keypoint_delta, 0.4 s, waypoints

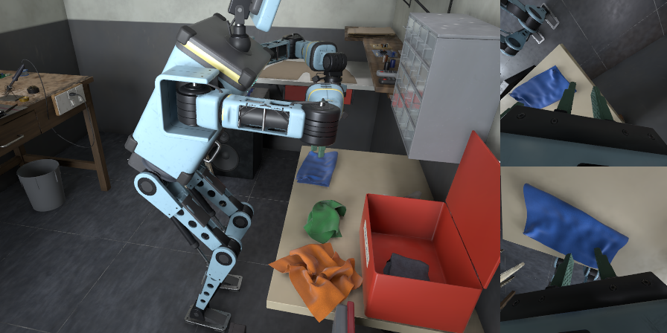R 241 585 1166, 3 100 4, 35 3 -94, 40. L 320 537 1388, -1 99 -11, 89 6 46, 30. Base. Camera 672, 0 49 87, 100 0 0

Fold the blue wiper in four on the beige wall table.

R515530525520502499464501492 L500500500 B500500500
